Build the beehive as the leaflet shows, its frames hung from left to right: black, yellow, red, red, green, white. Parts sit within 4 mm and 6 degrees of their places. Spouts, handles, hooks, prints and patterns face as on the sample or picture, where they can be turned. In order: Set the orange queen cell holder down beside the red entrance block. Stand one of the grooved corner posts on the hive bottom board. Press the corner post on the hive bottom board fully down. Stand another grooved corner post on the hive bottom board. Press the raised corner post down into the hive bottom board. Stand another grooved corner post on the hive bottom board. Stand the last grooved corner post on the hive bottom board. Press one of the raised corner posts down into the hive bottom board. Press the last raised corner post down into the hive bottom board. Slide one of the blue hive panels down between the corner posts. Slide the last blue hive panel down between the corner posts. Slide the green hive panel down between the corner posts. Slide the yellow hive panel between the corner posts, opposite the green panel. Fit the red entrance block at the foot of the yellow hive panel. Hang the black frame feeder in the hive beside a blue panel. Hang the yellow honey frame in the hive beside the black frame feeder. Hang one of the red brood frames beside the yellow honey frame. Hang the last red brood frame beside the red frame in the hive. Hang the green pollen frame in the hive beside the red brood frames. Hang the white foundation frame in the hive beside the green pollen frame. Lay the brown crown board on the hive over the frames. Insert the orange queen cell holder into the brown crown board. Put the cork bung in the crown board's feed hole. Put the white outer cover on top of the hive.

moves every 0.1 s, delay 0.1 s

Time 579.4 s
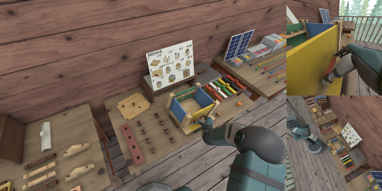C552 R603701354472576559590498544063t515494625i515599626m506543572e579582276 E570553

R487481474495493492500i500501500
R482483464493490489500
R479484459492488488500
R478484458492488488500
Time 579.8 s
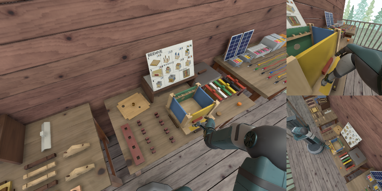C552 R598693344476582551585492553064t515493625i515601625m506543574e577571271 E570553

R478484459492487488500
R480485464492487488500
R483486472492487489500
R486486481492488490500
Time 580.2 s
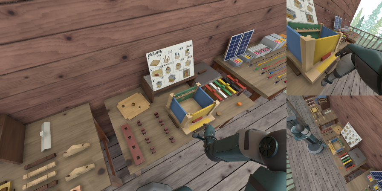C552 R591686327483591538572485568064t515493625i515601625m506543574e573559264 E570553

R489486488493488490500
R491486495493487490500
R494487501493487490500
R496487506494487490500
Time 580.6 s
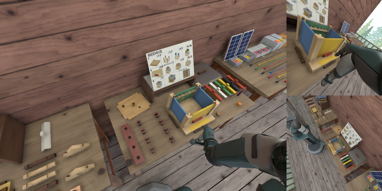C552 R586681320492596526556483581064t515493625i515601625m506543574e568551258 E570553

R497486510494487490500
R498486513494487490500
R499487516494487490500
R501486520494487490500
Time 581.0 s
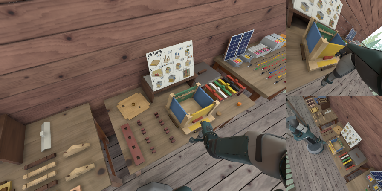C552 R586675323503599517537483591064t515493625i515601625m506543574e565547254 E570553

R502486523494487490500
R503487526495487490500
R504487529495487490500
R504487531495487491500
